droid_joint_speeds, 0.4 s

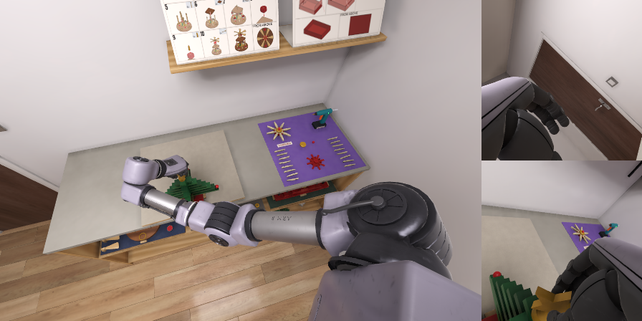R joints 42 -12 47 -45 -99 103, 604 -260 300, 1 0 -100, -13 -99 0, 15, tips 15 31 123, 22 59 125, 5 61 125, -12 42 57, -27 39 51. L joints -14 9 135 0 -40 0, 478 295 445, 69 8 -72, -73 12 -67, 42, tips 15 -18 124, 23 -76 125, 5 -75 125, -13 -76 122, -34 -76 109. Torso joints 745. Base. Head -60 58. Camera 194 -60 994, 27 -46 -84, -87 -50 0

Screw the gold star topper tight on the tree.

[-0.19, -0.03, 0.47, -0.10, 0.12, -0.62, 0.71, 0.000, -0.006, 0.001, 0.001, 0.013, 0.001, 0.000, 0.013, 0.002, 0.000, -0.002, 0.012, 0.001, -0.002, 0.013, -0.01, 0.00, 0.00, 0.00, 0.00, 0.00, 0.56, 0.000, 0.000, 0.000, 0.000, 0.000, 0.000, 0.000, 0.000, 0.000, 0.000, 0.000, 0.000, 0.000, 0.000, 0.000, 0.000, 0.000, 0.000, 0.000, 0.00, 0.00]
